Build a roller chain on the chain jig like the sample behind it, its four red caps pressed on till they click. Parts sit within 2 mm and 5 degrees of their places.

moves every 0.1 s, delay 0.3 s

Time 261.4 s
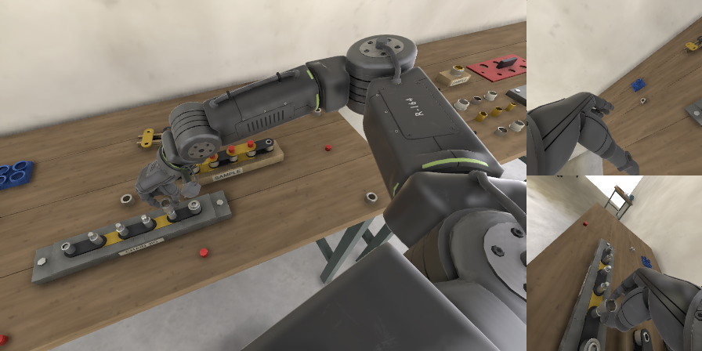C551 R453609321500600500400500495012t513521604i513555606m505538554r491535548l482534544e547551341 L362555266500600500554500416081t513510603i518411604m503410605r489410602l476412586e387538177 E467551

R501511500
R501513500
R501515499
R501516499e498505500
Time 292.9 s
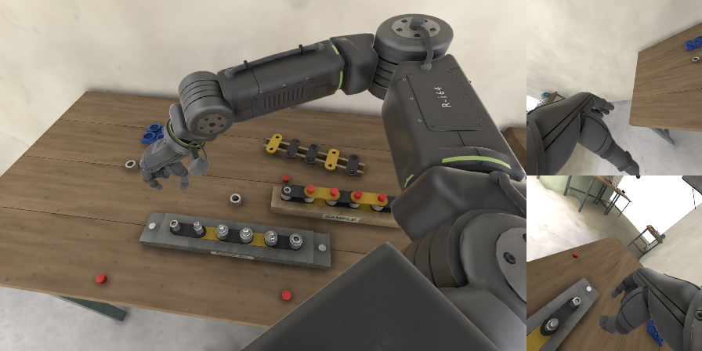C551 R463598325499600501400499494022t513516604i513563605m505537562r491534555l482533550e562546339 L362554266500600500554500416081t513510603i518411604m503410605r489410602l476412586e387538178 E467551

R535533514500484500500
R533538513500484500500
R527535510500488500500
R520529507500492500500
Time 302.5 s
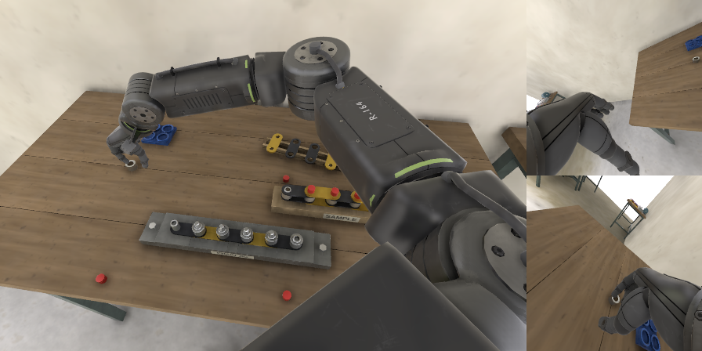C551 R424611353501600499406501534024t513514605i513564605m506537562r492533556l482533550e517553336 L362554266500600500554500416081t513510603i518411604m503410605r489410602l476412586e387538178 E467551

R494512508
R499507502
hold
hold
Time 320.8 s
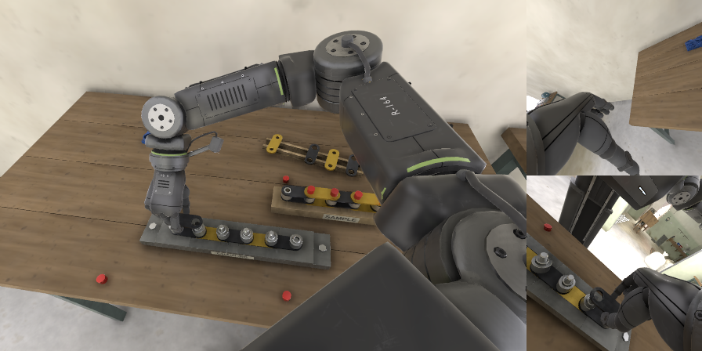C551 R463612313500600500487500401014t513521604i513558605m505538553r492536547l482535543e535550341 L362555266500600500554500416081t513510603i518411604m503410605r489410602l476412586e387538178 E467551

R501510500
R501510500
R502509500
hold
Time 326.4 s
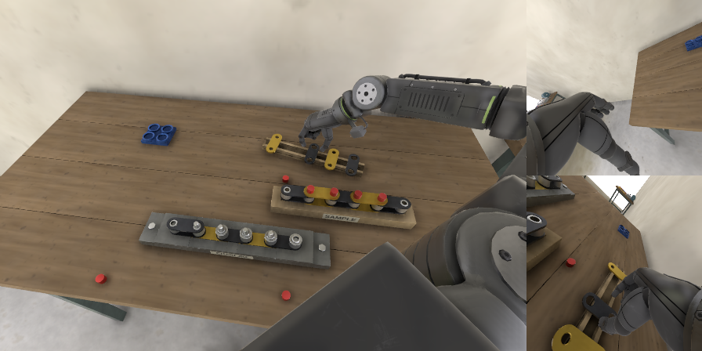C551 R536618371500600500407500537024t512514604i513564605m505537562r492534555l482533550e606553312 L362554266500600500554500416081t513510603i518411604m503410605r489410602l476412586e386538178 E467551

R501513498
R501516498
R501514499
R500508499
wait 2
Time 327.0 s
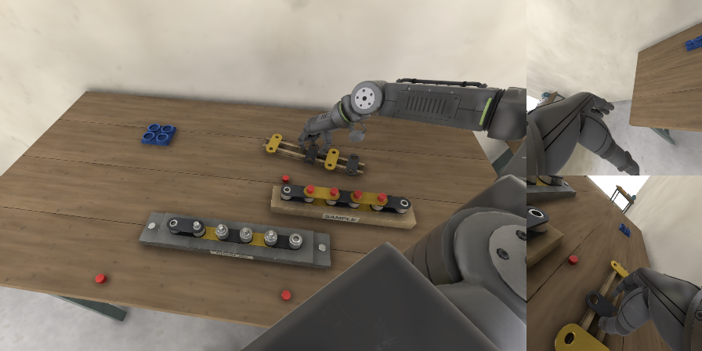C551 R536622371500600500407500537024t512514604i513564605m505537562r492534555l482533550e605553313 L362554266500600500554500416081t513510603i518411604m503410605r489410602l476412586e386538178 E467551

R501500499
hold
Rt500502500i500498500
Rt500505500i500496500
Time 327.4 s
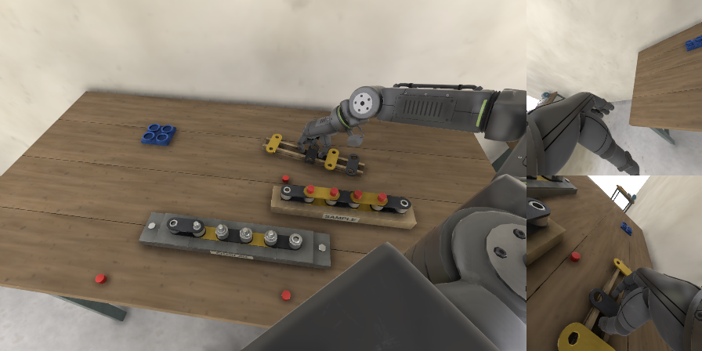C551 R536624371500600500407500537024t512514604i513564605m505537562r492534555l482533550e605553313 L362554266500600500554500416081t513510603i518411604m503410605r489410602l476412586e386538178 E467551

hold
Rt500504500i500496500
Rt500503500i500496500
Rt500503500
Rt500504500i500496500
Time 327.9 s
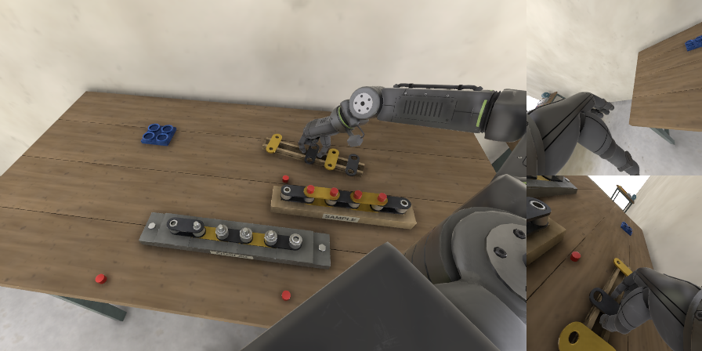C551 R536624371500600500407500537017t512519604i513560605m505537562r492534555l482533550e605553313 L362554266500600500554500416081t513510603i518411604m503410605r489410602l476412586e386538178 E467551

Rt500502500i500498500
Rt501506499i501494499m500500499r500500498l501500499
Rt501508498i501492498m500500497l501500498
R500498499t501510498i501490498r500500497
R499493498500499500500m500500497l501500498
R496486495500498500500m500500497r500500498l501500498
R490476487500493500500r499500498
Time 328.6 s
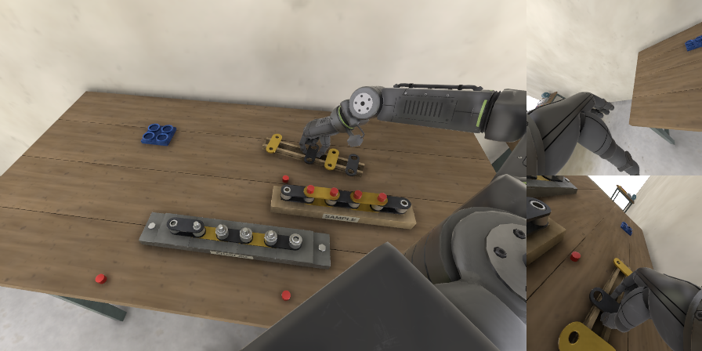C551 R536624371500600500407500537014t513521604i513557605m505537559r492534553l482533548e605553313 L362554266500600500554500416081t513510603i518411604m503410605r489410602l476412586e386538178 E467551

R484469479500486500500m500500497r499500498l500500498
R480466473500478500500
R478468470500471500500m500500498r500500498l500500498
R476473468499467500500
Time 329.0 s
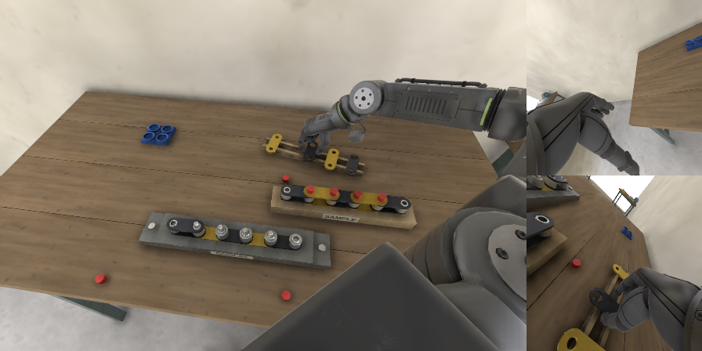C551 R533617367500600500405500530014t513521604i513557605m505537556r492534551l483533546e606553311 L362554266500600500554500416081t513510603i518411604m503410605r489410602l476412586e386538178 E467551

R474478465499466500500m500501498r500501498l500501499
R472483463499465500500
R470487461499464501500e482492520 Le500501500
R469492459499464501500e478491523
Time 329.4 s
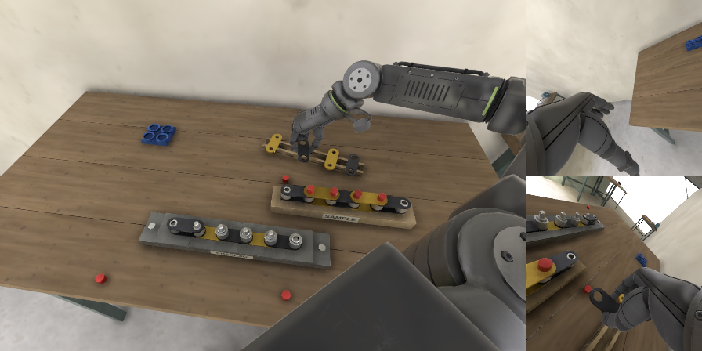C551 R526608359500600500400500500014t513521604i513557605m505537554r492533549l482533544e605552313 L362554266500600500554500416081t513510603i518411604m503410605r489410602l476412586e386538178 E467551

R469494459500464501500r500501499l500501499e475489523
R469497459500464500500e471492526
R469499459500464500500e467494527
R469500459499464500500e461493528
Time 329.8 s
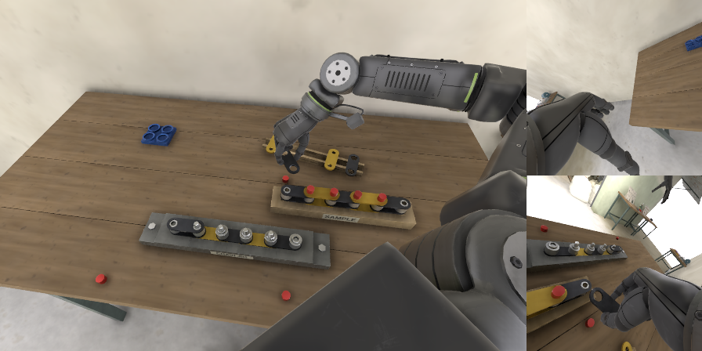C551 R516605345500600500409500459014t513521604i513557605m505538553r492534548l482534544e600550318 L362554266500600500554500416081t513510603i518411604m503410605r489410602l476412586e386538178 E467551

R469501458499464500500
R470502459499464500500
R470504459500465500500
R470506459500466501500
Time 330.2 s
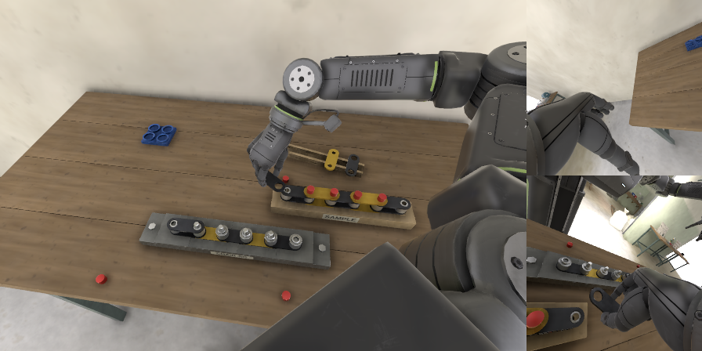C551 R505604332500600500434500425014t513521604i513557605m505538553r492535547l482535543e589547327 L362554266500600500554500416081t513510603i518411604m503410605r489410602l476412586e386538178 E467551

R470509460500469501500
R474510465499478501500e453500514
R480510473499487500500e464501509
R489509483 Le500497501
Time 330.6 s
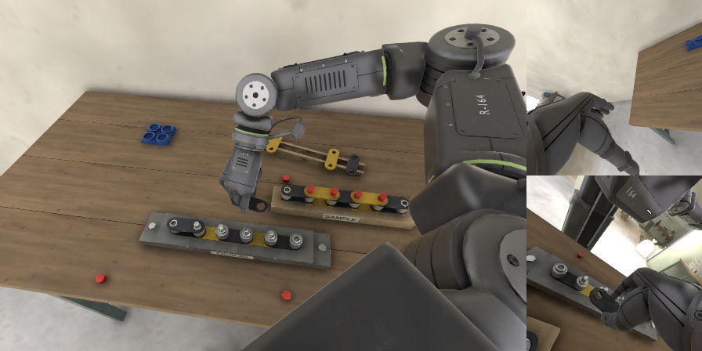C551 R494606316500600500475501403014t513521604i513557605m505538553r492535547l482535543e568546338 L362554266500600500554500416081t513510603i518411604m503410605r489410602l476412586e387538178 E467551

R496507492
R500505497500500501500
hold
hold
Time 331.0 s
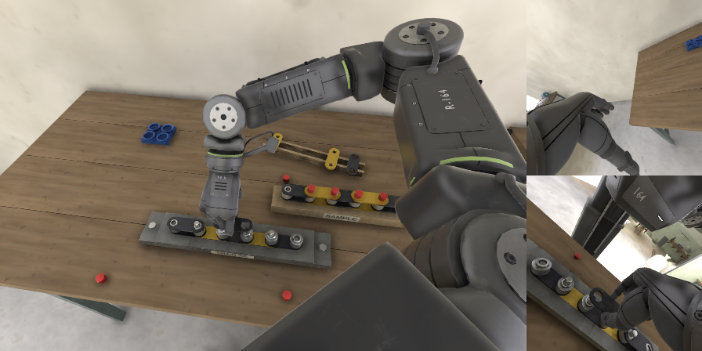C551 R488610309501600500487500401014t513521604i513557605m505538553r492535547l482535543e559546340 L362554266500600500554500416081t513510603i518411604m503410605r489410602l476412586e387538178 E467551

R501499500
hold
hold
hold
R502500500
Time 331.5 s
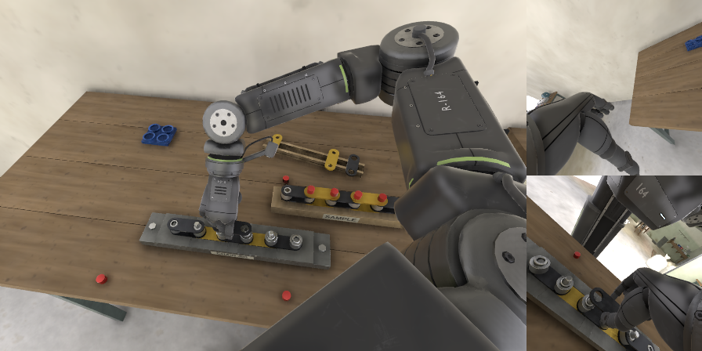C551 R488611309500600500486500401014t513521604i513557605m505538553r492535547l482535543e559547340 L362555266500600500554500416081t513510603i518411604m503410605r489410602l476412586e387538178 E467551

hold
R502500500
Rt499509498r500501499
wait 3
Rt502508498
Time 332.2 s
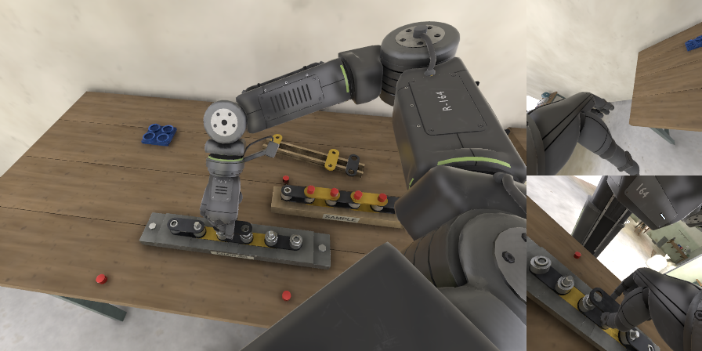C551 R488611309500600500486500401014t512521604i513557605m505538553r492536547l482535543e559547340 L362555266500600500554500416081t513510603i518411604m503410605r489410602l476412586e387538178 E467551

hold
hold
R502500500500502499500
R502502501499503499500
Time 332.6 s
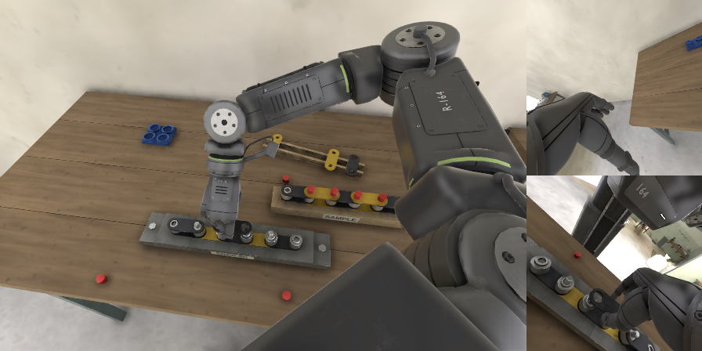C551 R488611309500600500486500401014t512521604i513557605m505538553r492536547l482535543e559547340 L362555266500600500554500416081t513510603i518411604m503410605r489410602l476412586e387538178 E467551

R502505501499503499500
R502508500
R502509500500501500500
R501510500
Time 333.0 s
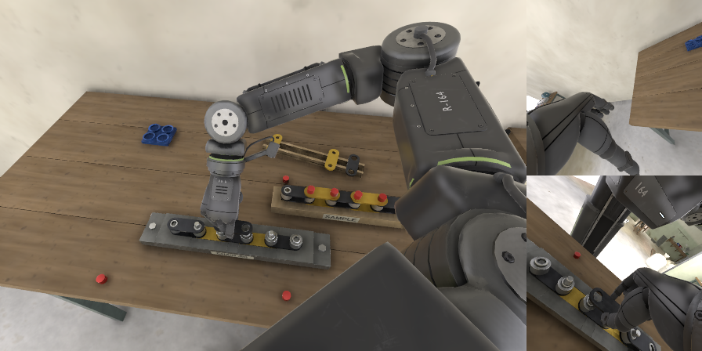C551 R488611309501600499484499401014t512521604i513557605m505538553r492536547l482535543e559547340 L362555266500600500554500416081t513510603i518411604m503410605r489410602l476412586e387538178 E467551

R501509500
R501509499
R501506499
hold
